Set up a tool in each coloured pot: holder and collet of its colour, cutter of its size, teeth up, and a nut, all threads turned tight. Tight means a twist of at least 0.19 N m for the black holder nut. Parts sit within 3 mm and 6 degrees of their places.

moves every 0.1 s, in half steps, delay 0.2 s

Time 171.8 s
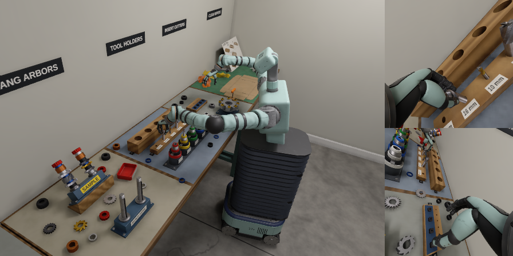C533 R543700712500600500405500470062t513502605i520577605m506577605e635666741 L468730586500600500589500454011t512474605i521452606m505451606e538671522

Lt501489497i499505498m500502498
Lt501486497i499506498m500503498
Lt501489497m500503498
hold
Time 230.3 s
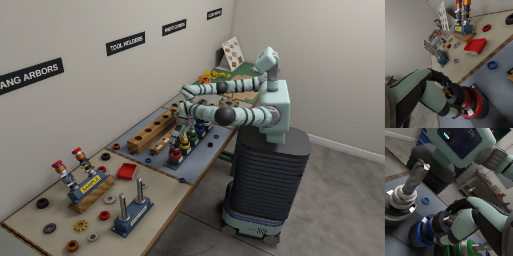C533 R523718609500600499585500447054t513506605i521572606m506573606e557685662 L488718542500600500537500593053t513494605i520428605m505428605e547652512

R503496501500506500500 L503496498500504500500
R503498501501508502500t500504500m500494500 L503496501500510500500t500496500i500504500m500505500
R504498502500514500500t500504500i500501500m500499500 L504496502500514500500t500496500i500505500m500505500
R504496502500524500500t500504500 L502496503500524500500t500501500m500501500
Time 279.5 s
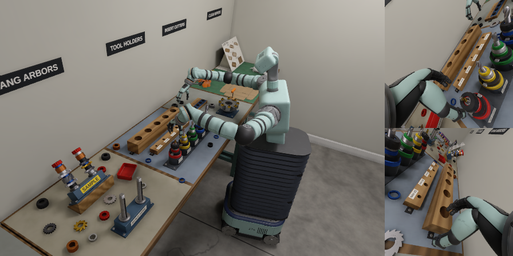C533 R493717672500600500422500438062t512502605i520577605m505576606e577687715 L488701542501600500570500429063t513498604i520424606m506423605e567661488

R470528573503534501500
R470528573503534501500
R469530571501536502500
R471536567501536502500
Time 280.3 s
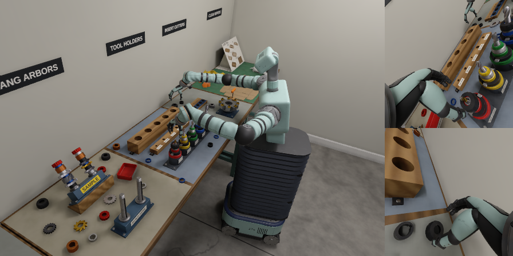C533 R479733705500600500401500489062t512502605i520577605m505576606e575691712 L488700542501600500570500429063t513498604i520424606m506423605e567661488

R502504499
hold
hold
hold
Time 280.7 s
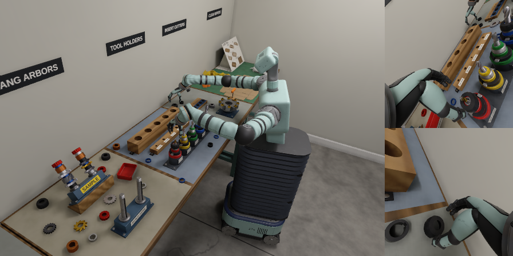C533 R478737706500600500400500495062t512502605i520577605m505576606e575692711 L488700542501600500570500429063t513498604i520424606m506423605e567661488

hold
hold
R503494498
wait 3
R502520499
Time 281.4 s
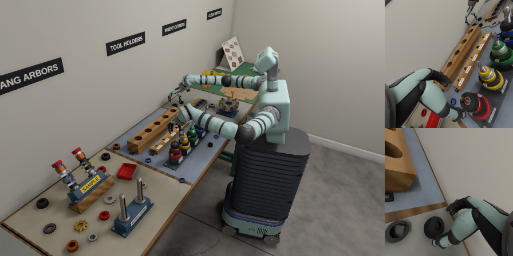C533 R478737706500600500400500495062t512502605i520577605m505576606e575692711 L488700542501600500570500429063t513498604i520424606m506423605e567661488

R500542500
R501544502
R503534501
R504518500
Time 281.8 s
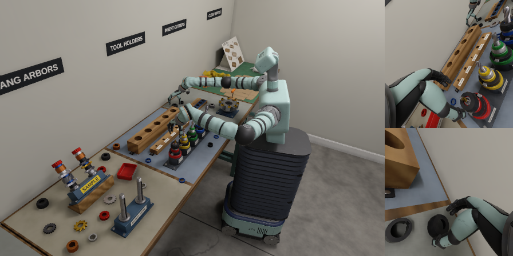C533 R477743705500600500400500495062t512502605i520577605m505576606e574694710 L488700542501600500570500429063t513498604i520424606m506423605e567661488

R504502500500500500500
hold
hold
hold
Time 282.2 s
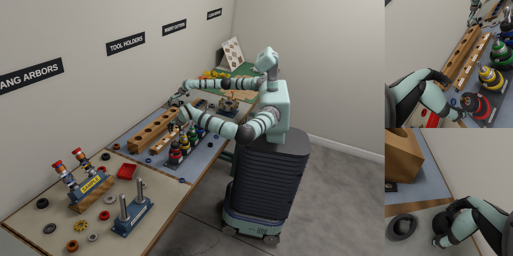C533 R477747706500600500400500495062t512502605i520577605m505576606e574696709 L488700542501600500570500429063t513498604i520424606m506423605e567661488

Rt500505500i500495500m500495500
hold
Rt500505500
Rt500505500i500495500m500495500
Rt500504500i500495500m500495500
Rt500504500i500495500m500495500
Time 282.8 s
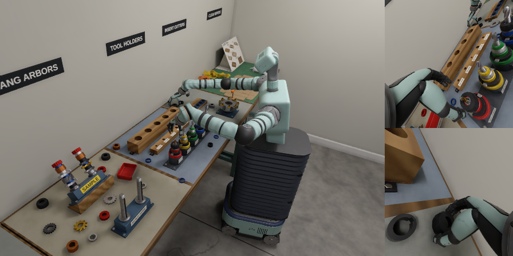C533 R477746706500600500400500495051t513507605i520571605m505571606e574696708 L488700542501600500570500429063t513498604i520424606m506423605e567661488

Rt500504500i500495500m500494500
Rt500499500i500495500m500499500
Rt500505500i499498500m500498499
Rt501513498i499496499m500495498
Rt502522497i499493499m500491498
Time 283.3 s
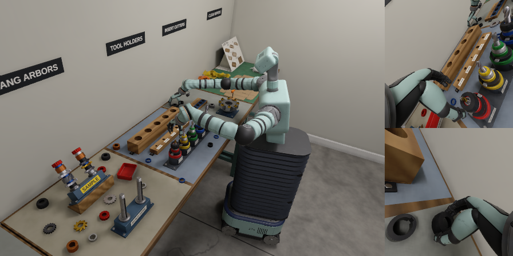C533 R477746706500600500400500495046t513508605i521566606m505567606e574696708 L488700542501600500570500429063t513498604i520424606m506423605e567661488

Rt502522497i499491499m500490498
Rt501522496i499489498m500488497
Rt501521496i499488498
R504490500 L498494492500496500500
R504478500 L490492476500488500500
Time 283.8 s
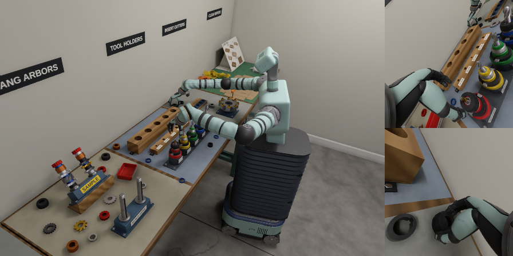C533 R477747706500600500400500495042t513512605i520567605m505567605e574696709 L488700542501600500570500429063t513498604i520424606m506423605e567661488

R509460499 L482488459500478500500
R520440495 L476486446498472501500
R534422493 L472484440498468501500
R542412493 L468482437499466503500
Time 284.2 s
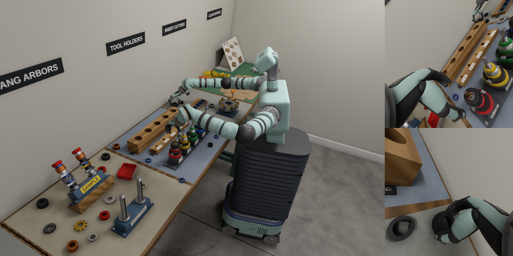C533 R478743705500600500400500495042t513511605i521566605m505566605e575695710 L486699537501600500576499435063t513498604i520424606m506423605e568660488

R549408491 L468482437499466503500
R549408491 L469482439500466500500
R549408491 L469484439500466500500
R549408491 L469484439498468501500
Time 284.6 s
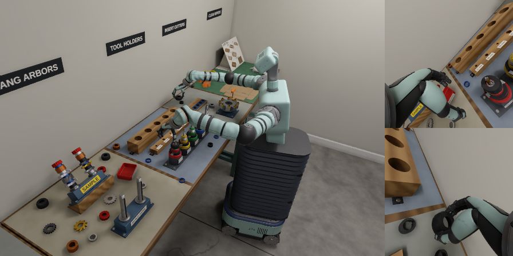C533 R486725704499600500400499495042t513511605i521566605m505566605e582688720 L478697523500600500590500456063t513498604i520424606m506423605e568660488

R548408489e510476513 L469482439498468501500e481496514
R546408491e517450516 L470484441498468501500
R542422493 L474486450498472501500
R533440496 L482488464498480501500
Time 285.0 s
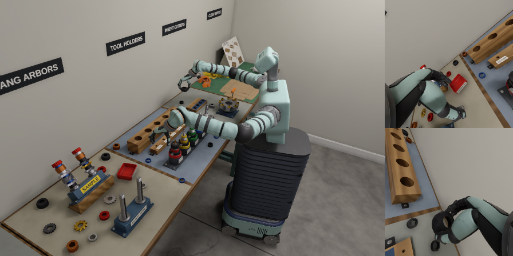C533 R497703701499600500400499495042t513511605i521566605m505566605e589677727 L470693507501600500599499483063t513498604i520424606m506423605e564659491

R520462497 L492490479499488503500
R509482499 L498494492
L502496499498498501500
hold
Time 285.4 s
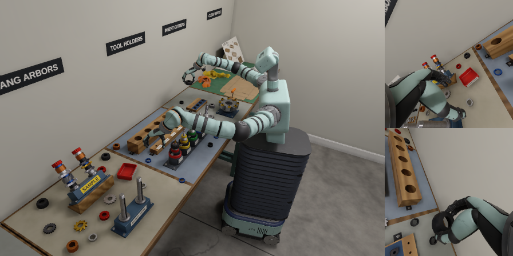C533 R503693700500600500400500495042t513511605i521566605m505566605e591672729 L467692500500600500600500496063t513498604i520424606m506423605e562659492

hold
hold
B500501499
B499505498
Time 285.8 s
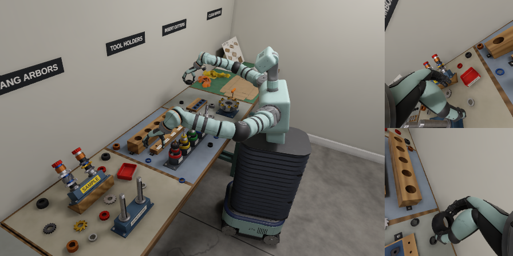C533 R503693700500600500400500495042t513511605i521566605m505566605e591671729 L466692500500600500600500497063t513498604i520424606m506423605e562659492

B499510496
B498515493
L501500494 B497520490
B497525487
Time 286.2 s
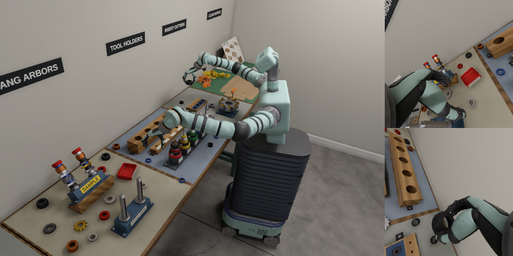C533 R504693699500600500400500496042t513511605i521566605m505566605e592671727 L465691500500600499600500496063t513498604i520424606m506423605e561659490

B497529485
B496534483
B495539481
B495543479
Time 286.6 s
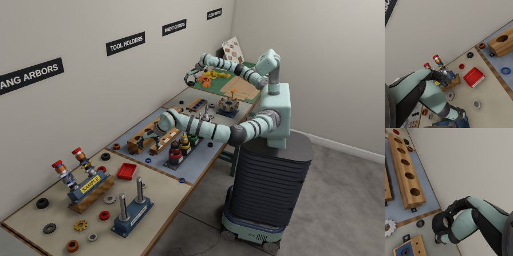C533 R507693692500600500400500501042t513511605i521566605m505566605e597671715 L459691494500600500600500491063t513498604i520424606m506423605e554659480

B495547477
B494551474
B494554473
B494557471
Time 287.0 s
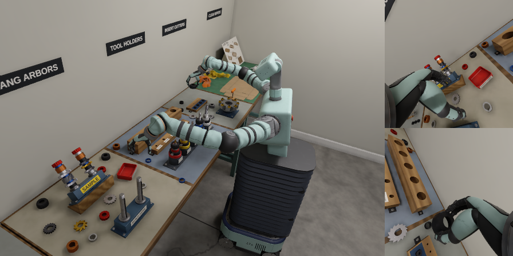C533 R512693680500600500400500508042t513511605i521566605m505566605e603671697 L449692487500600500599500484063t513498604i520424606m506423605e543659466

B493560470
B493563469
B493566467
B493568466
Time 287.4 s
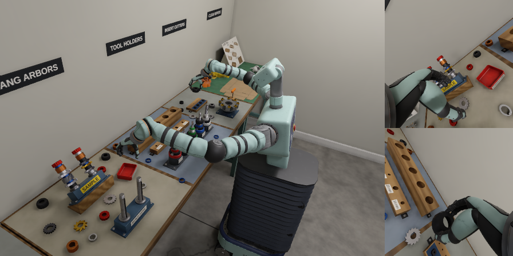C533 R516693666500600500402500517042t513511605i521566605m505566605e609671674 L436691479500600500597500475063t513498604i520424606m506423605e528659449

B493569465
B493571465
B492572465
B492572464
